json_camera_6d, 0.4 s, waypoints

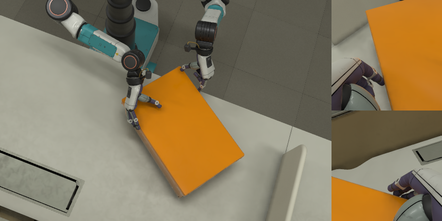R -68 22 1418, 59 64 49, -68 72 -12, 93, tips 15 -10 122, 21 103 119, 4 105 123, -13 106 119, -27 98 100. L 105 -120 1502, -50 41 76, -61 -80 2, 63, tips 17 11 122, 16 -97 120, 7 -37 87, -9 -32 79, -18 -32 71. Camera 2278, 9 -33 -94
{"right": {"position": [-0.068, 0.022, 1.418], "rotation": [0.429, 0.259, -0.865, -0.682, 0.721, -0.122], "gripper": 0.093, "thumb": [0.015, -0.010, 0.122], "index": [0.021, 0.103, 0.119], "middle": [0.004, 0.105, 0.123], "ring": [-0.013, 0.106, 0.119], "little": [-0.027, 0.098, 0.100]}, "left": {"position": [0.105, -0.120, 1.502], "rotation": [-0.616, 0.451, -0.646, -0.606, -0.795, 0.023], "gripper": 0.063, "thumb": [0.017, 0.011, 0.122], "index": [0.016, -0.097, 0.120], "middle": [0.007, -0.037, 0.087], "ring": [-0.009, -0.032, 0.079], "little": [-0.018, -0.032, 0.071]}}

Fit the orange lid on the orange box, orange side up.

{"right": {"position": [-0.068, 0.024, 1.418], "rotation": [0.423, 0.258, -0.869, -0.680, 0.724, -0.115], "gripper": 0.093, "thumb": [0.015, -0.010, 0.122], "index": [0.021, 0.104, 0.119], "middle": [0.004, 0.105, 0.123], "ring": [-0.013, 0.106, 0.120], "little": [-0.027, 0.092, 0.103]}, "left": {"position": [0.106, -0.122, 1.502], "rotation": [-0.624, 0.441, -0.646, -0.598, -0.801, 0.030], "gripper": 0.058, "thumb": [0.014, 0.010, 0.123], "index": [0.019, -0.089, 0.122], "middle": [0.007, -0.037, 0.087], "ring": [-0.009, -0.032, 0.079], "little": [-0.018, -0.033, 0.071]}}
